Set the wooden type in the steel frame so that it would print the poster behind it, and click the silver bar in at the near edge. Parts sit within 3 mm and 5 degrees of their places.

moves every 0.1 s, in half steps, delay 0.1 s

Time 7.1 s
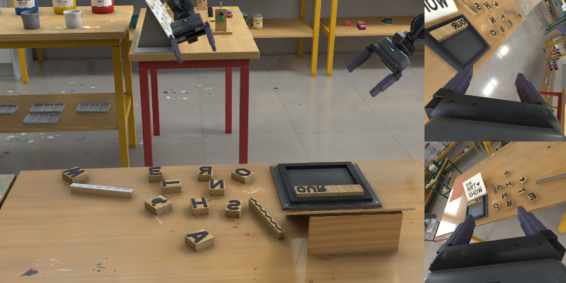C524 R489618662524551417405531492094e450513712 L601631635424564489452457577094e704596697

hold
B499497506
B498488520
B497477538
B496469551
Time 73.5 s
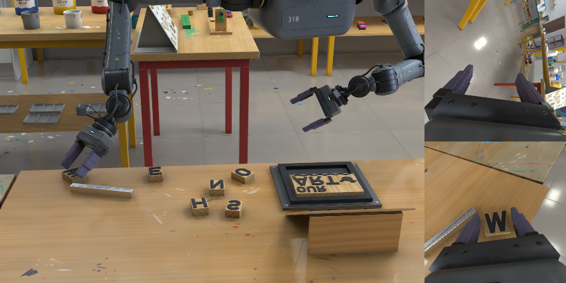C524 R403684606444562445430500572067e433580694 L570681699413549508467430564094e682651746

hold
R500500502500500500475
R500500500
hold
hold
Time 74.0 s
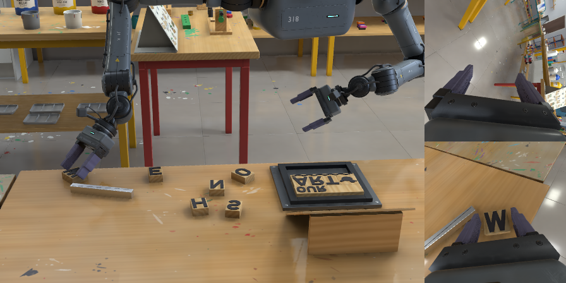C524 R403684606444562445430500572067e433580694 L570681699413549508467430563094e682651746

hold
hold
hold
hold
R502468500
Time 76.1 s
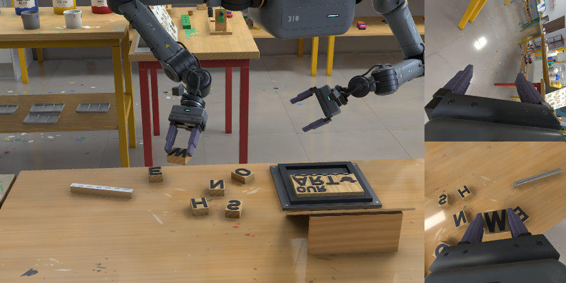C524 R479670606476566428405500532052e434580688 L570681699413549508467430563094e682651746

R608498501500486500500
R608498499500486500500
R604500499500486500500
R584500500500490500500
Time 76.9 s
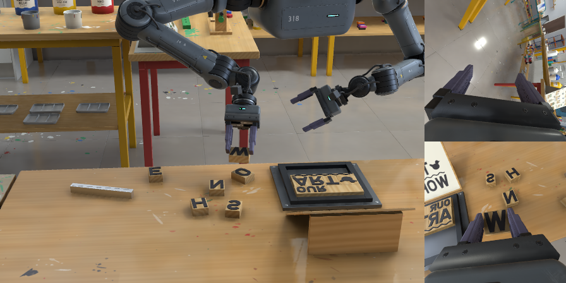C524 R519670606489566425401500514052e446593661 L570681699413549508467430564094e682651746

R588498500498492500500e544562460
R604498499498490500500
R610500503498490500500
R610496499496490500500
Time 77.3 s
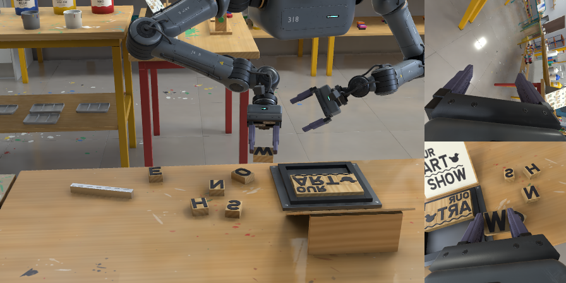C524 R537670606494565424400500508052e455606652 L570681699413549508467430564094e682651746

R608498501498492500500
R608498501498492500500
R610498501498490500500
R608500501498490500500e592534466
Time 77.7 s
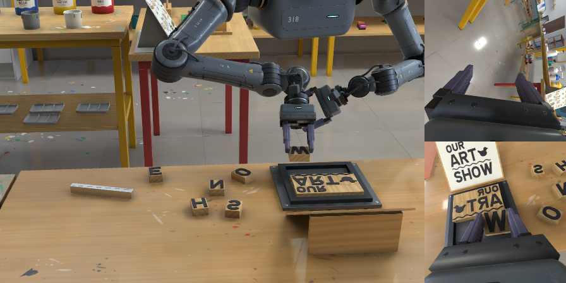C524 R561670606498563423400500502052e473619642 L570681699413549508467430563094e682651746

R606502499498492500500
R586512500498492500500
R550524502
R518524501
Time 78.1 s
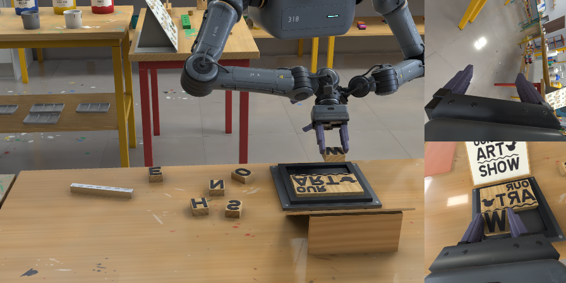C524 R584671606503562422400499495052e493626636 L570681699413549508467430563094e682651746

R502512500
hold
hold
hold
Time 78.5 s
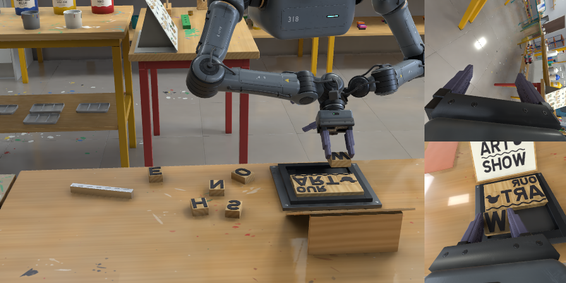C524 R586674606504562422400499495052e495626635 L570681699413549508467430563094e682651746

R500516500
R500532500498500498500
R500536502
R500530500500500500510
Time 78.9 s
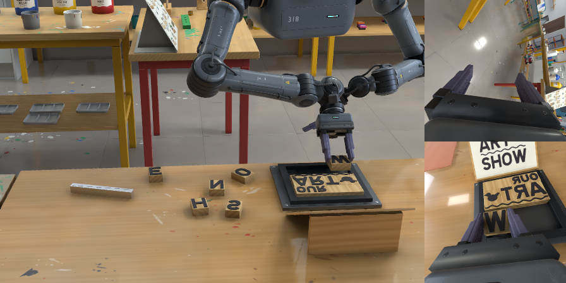C524 R586678606504562421400500495052e497625634 L570681699413549508467430563094e682651746

R500520500502500500506
hold
hold
hold
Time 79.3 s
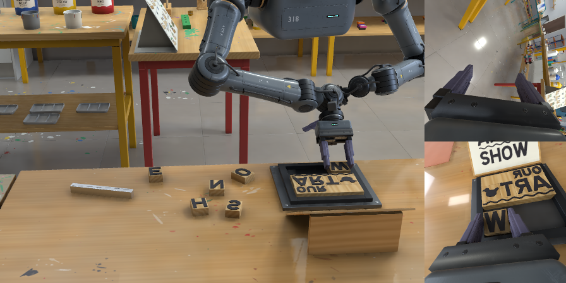C524 R586682606504562421400500495062e498624633 L570681699413549508467430563094e682651746

hold
hold
hold
R498468500
R492438500500496502494
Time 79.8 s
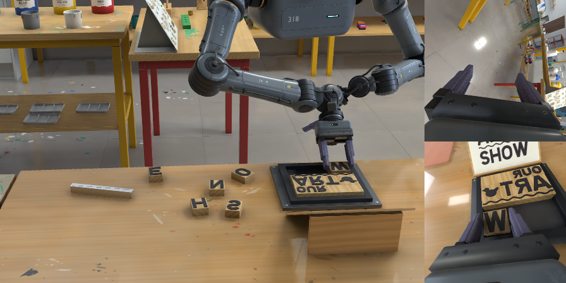C524 R586682606504562422400500495058e498624633 L570681699413549508467430563094e682651746

R464440500502484502500
R434456497502472500500
R418476496504464500500
R416490494504462502500e367452564
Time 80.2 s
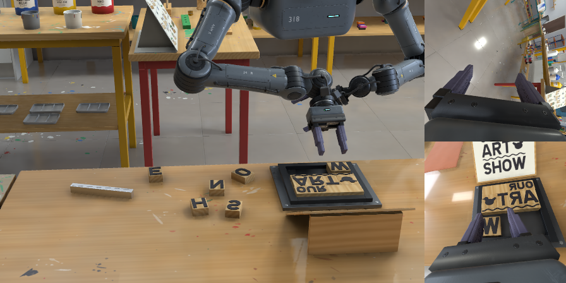C524 R579670606513563423401500483052e482622638 L570681699413549508467430563094e682651746

R414500496504464502500e377434568
R410500496504464502500e387414571
R404498497502464502500
R398500497502468500500
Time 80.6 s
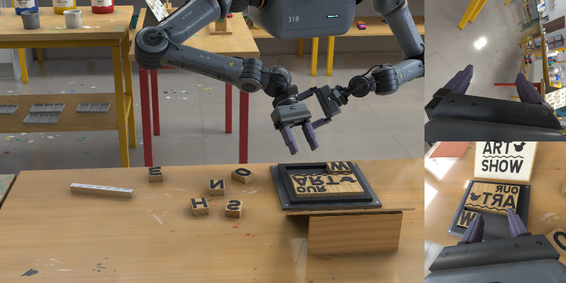C524 R559669605533565432410500456052e455607653 L570681699413549508467430563094e682651746

R398502499502472500500
R398502497502474500500
R400506495502476500500
R406512494502480500500
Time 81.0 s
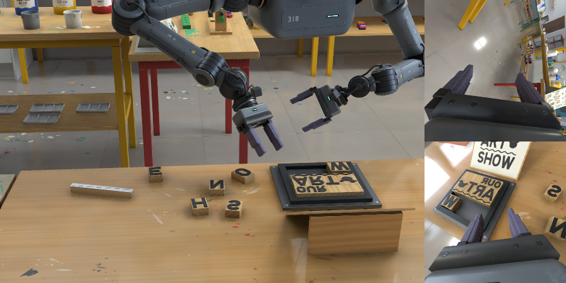C524 R536669605546566442422500437052e440588671 L570681699413549508467430563094e682651746

R438524499500486500500
R474532499
R496524500500498500500
hold
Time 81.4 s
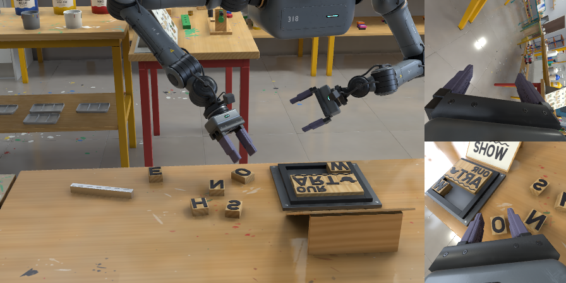C524 R522674604552567447429499429052e437582677 L569681699413549508467430563094e682651746

hold
hold
R498518498
R498538498
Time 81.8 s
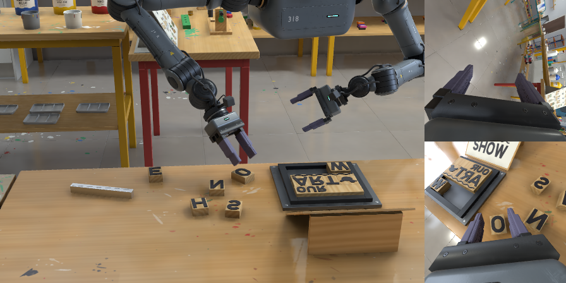C524 R522675604552567447429499429052e437582677 L570681699413549508467430563094e682651746

R500544500
R500540500
R500524500
hold
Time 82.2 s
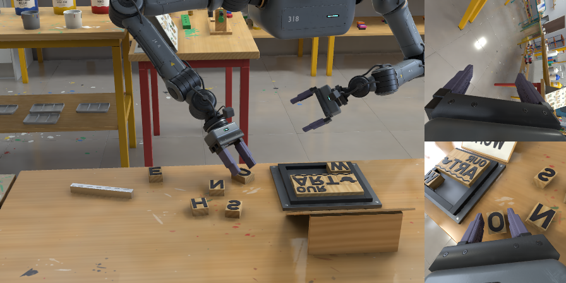C524 R522683604552567447429500429052e439587674 L570681699413549508467430563094e682651746

hold
R500500500500500500475
hold
hold
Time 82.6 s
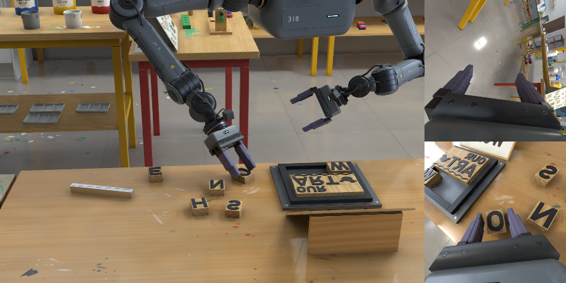C524 R522684604552567447429499429052e439587673 L570681699413549508467430563094e682651746

hold
hold
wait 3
R502466500
R508434502
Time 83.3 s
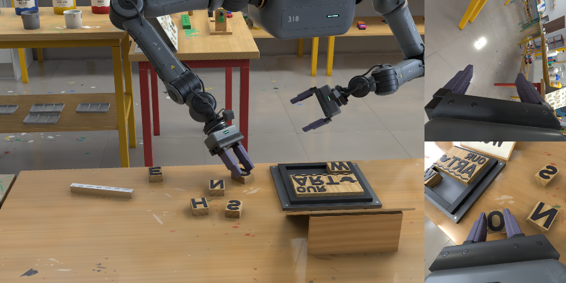C524 R522684604552567447429499429038e439587673 L570681699413549508467430563094e682651746

R540434502500504498500
R578454502498508496500
R604474503496514496500
R608488503496520496500
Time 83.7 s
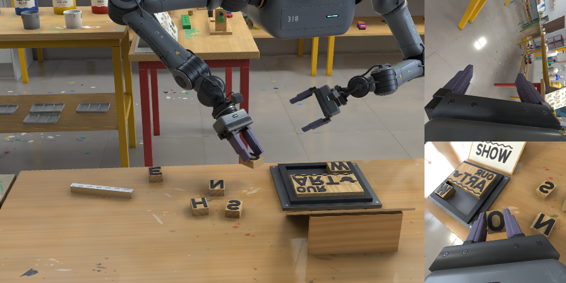C524 R530672604552566445427500431038e438585674 L569681699413549508467430563094e682651746

R594496504498528498500e545570432
R578496504500536500500e555572431
R566496501502538502500
R558500503502538502500
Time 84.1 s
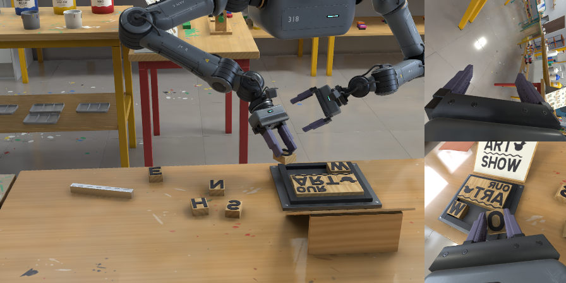C524 R552670605540564434415500448038e448601660 L570681699413549508467430563094e682651746

R550500502502538502500
R546500502502538502500
R546502502502538500500
R544508502502538500500
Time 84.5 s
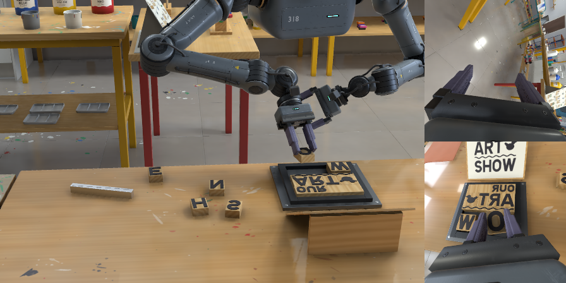C524 R562670605522566428404500471038e464618650 L570681699413549508467430563094e682651746

R530518501502526502500
R516524499500514502500
R504516500
R498504500
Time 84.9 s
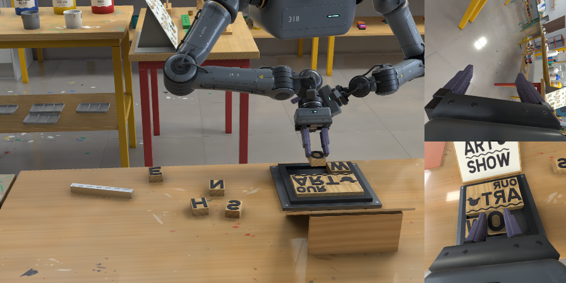C524 R571673606504567426400500495038e478628645 L570681699413549508467430563094e682651746

R498502502
hold
R502502500
R500516500
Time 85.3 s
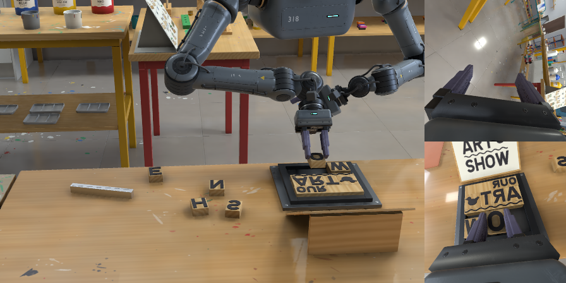C524 R570674606504567425400500495038e479627645 L570681699413549508467430563094e682651746

R498530502500502500500
R498536502
R500532500502500500510
R500520500502500500506
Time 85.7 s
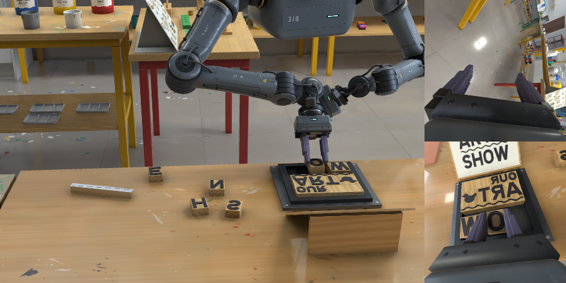C524 R570680606503566425400500496038e480625642 L570681699413549508467430563094e682651746

hold
hold
hold
hold
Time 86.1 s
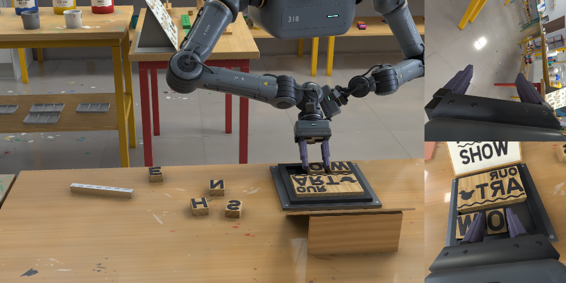C524 R570682606503567426400500496048e481625641 L570681699413549508467430563094e682651746

hold
hold
R500470500
R494440496498500498508
R465440482
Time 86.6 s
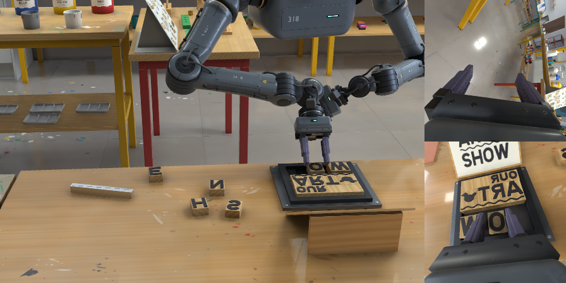C524 R570677606503567426400500496044e480626643 L570681699413549508467430564094e682651746

R436452465496500500500
R416472454492500500500
R409488448492500500500
R409496446494500500500
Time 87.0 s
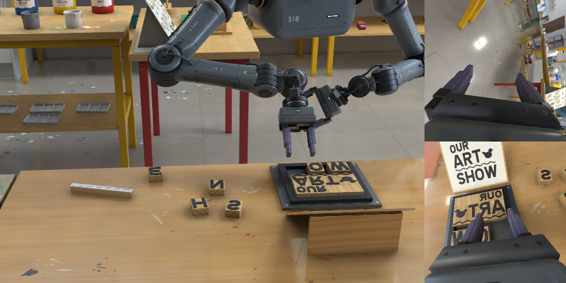C524 R556669598503564423400500496052e467623650 L570681699413549508467430563094e682651746

R412500450494500498500
R412498450494500498500
R409498448496498500500
R410500450498496500500
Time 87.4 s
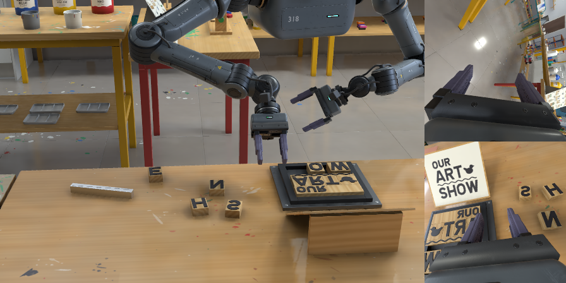C524 R536669587504561421400501496052e453608655 L570681699413549508467430563094e682651746

R410500450498494500500
R412500450500494500500
R412500450500494500500
R412500450500492500500
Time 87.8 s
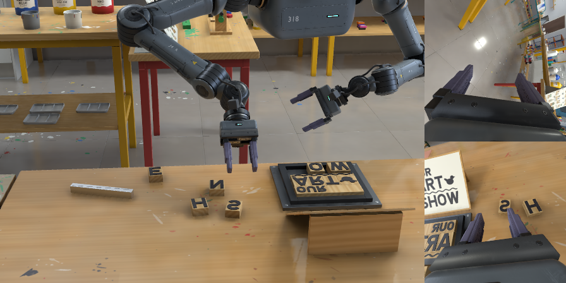C524 R516669575507560420400500491052e445597663 L570681699413549508467430563094e682651746

R412502452502490500500
R414506452502490500500
R420512456502492500500
R449524472
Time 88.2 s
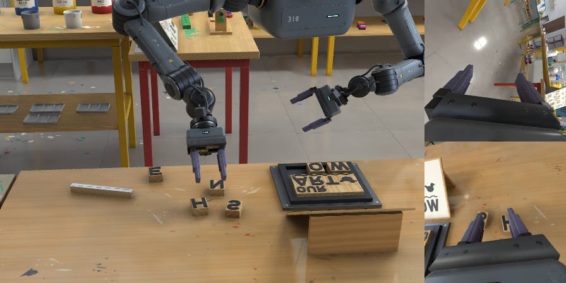C524 R497670564513561422401501484052e441590668 L570681699413549508467430563094e682651746

R479532489
R496524498
R500506500500500502500
hold
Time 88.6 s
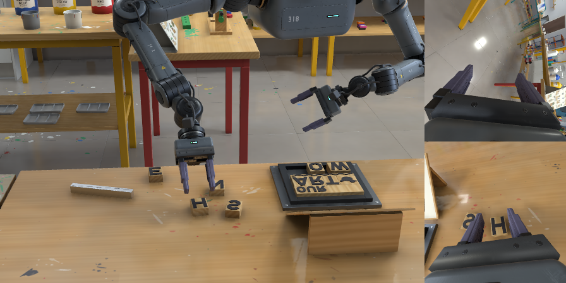C524 R492675562514561422401501483052e442592668 L570681699413549508467430563094e682651746

hold
R500520500500498500500
R500540500
R502546500
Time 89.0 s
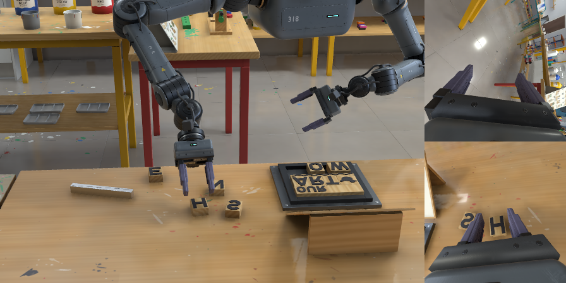C524 R491677562514561422402500482052e442592667 L570681699413549508467430564094e682651746

R500540500
R500522500
hold
hold
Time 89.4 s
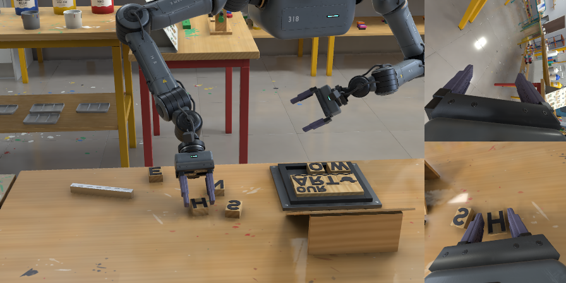C524 R492684562514561422402500482052e444597665 L570681699413549508467430563094e682651746

R500502500500500500475
hold
hold
hold
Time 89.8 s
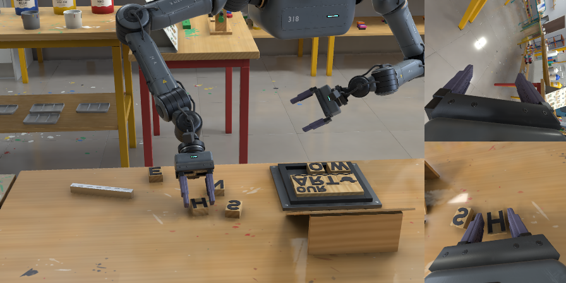C524 R492684562514561422402500482052e444597665 L570681699413549508467430563094e682651746

hold
hold
hold
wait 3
R500468500
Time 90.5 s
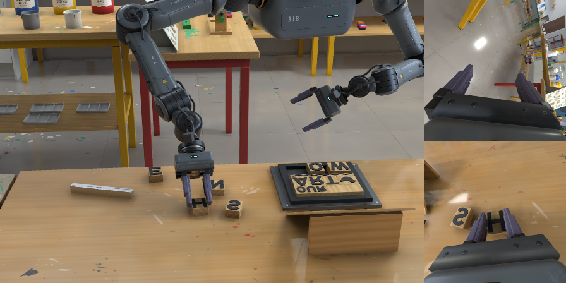C524 R492684562514561422402500482038e444597665 L570681699413549508467430563094e682651746

R506440504502498500500
R529438519504492500500
R558450537506486500500
R581472552508482502500
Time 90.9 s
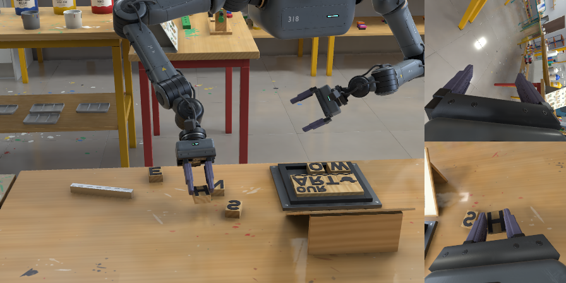C524 R494674563516562423402500480038e442591668 L570681699413549508467430564094e682651746

R589490556508482502500
R591498556506484502500
R589498556504488502500
R587498556
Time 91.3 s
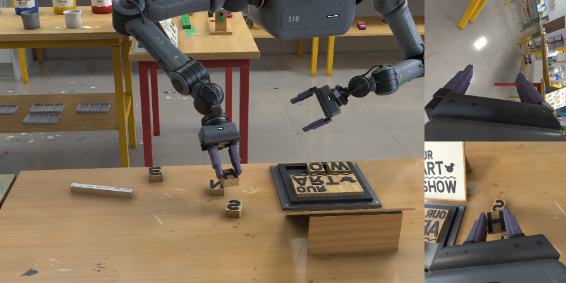C524 R513671576524567430405500467038e441591668 L570681699413549508467430563094e682651746

R585498556502500500500
R585498556500508500500e523534469
R585498554496516498500e532546462
R585496552494522498500e542562458
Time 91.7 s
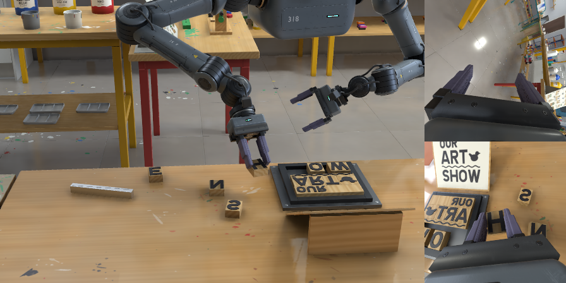C524 R532670588524567430405500468038e445597663 L570681699413549508467430563094e682651746

R579498552494524498500e552568458
R560500539494520498500
R539502526496516500500
R529502521496512500500
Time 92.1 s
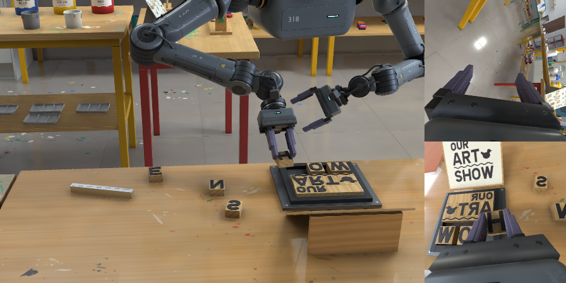C524 R547670598515564425402501482038e455609654 L570681699413549508467430563094e682651746

R527502519496510500500
R525502515496510500500e567466431
R521518517498510500500e562482447
R515528513e550490462
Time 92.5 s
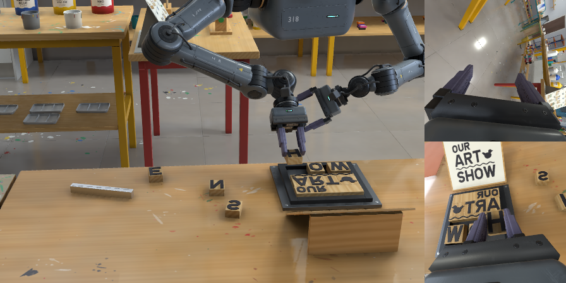C524 R555670603507562422400501492038e468603638 L570681699413549508467430564094e682651746

R508520506e531496479
R500508502500502500500e508500496
hold
R500500500
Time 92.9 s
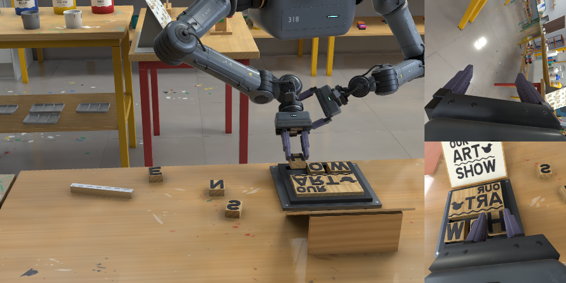C524 R557674605505561421400501494038e475602633 L570681699413549508467430564094e682651746

hold
R500502500
R500514500
R500528502500498502500
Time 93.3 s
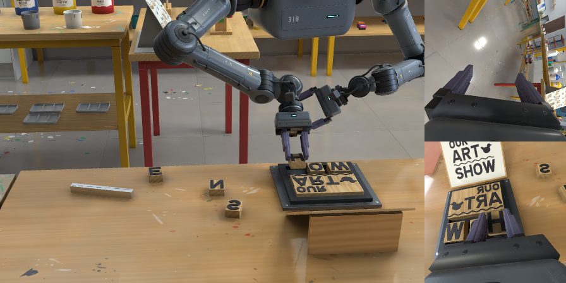C524 R557674605504561421400501495038e475602633 L570681699413549508467430563094e682651746

R502532502
R502532500500500500510
R500520500500500500506
R498506500
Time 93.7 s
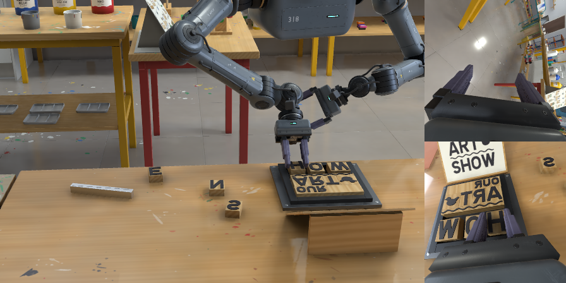C524 R557680605505561421400500494038e480601630 L570681699413549508467430563094e682651746

hold
hold
hold
hold
hold
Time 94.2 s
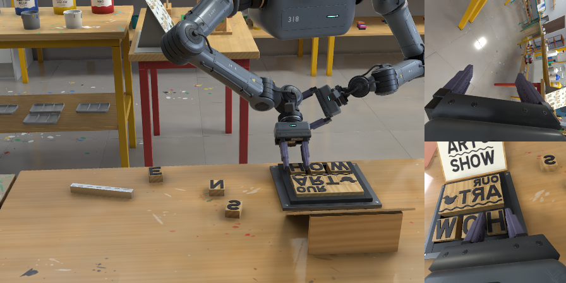C524 R557682605505561421400500494044e481601629 L570681699413549508467430563094e682651746

R500472500
R496444496500496498519
R481442481500476500500
R470454465500456500500e385460575
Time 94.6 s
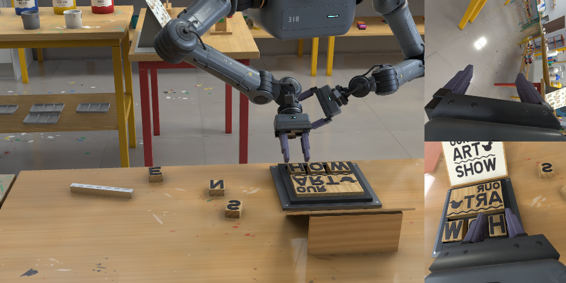C524 R557674604508561421400500490044e476600632 L570681699413549508467430563094e682651746

R464472458500446500500
R462488458498442500500
R464496458498442498500
R462500458500442498500
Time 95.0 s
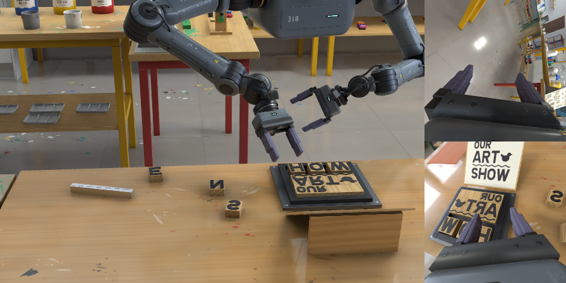C524 R549669595538560430412499452063e454591649 L570681699413549508467430563094e682651746

R456500456502442498500
R450500450502442500500
R443502443500444500500
R437502435500446500500
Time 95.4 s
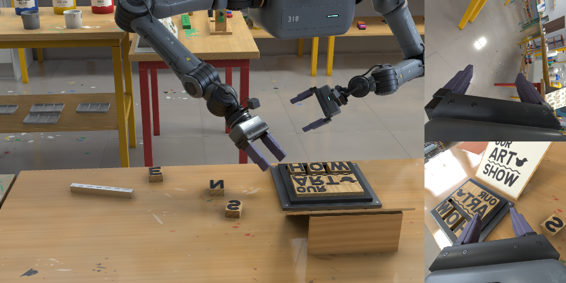C524 R539669585564560453441500419063e446586659 L570681699413549508467430563094e682651746

R431498429502452500500
R426498425502458502500e539490444
R428506425500466502500
R435512431500472502500
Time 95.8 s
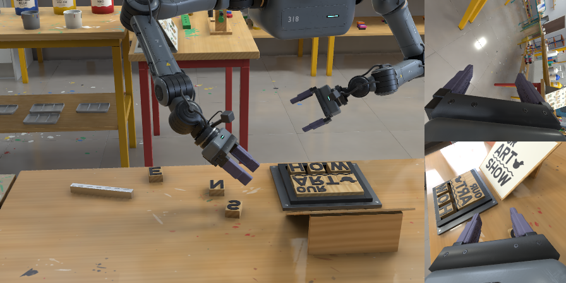C524 R525669571575561476469500405063e451584651 L570681699413549508467430563094e682651746

R458526460502484502500
R485530483500494500500
R496524498
hold
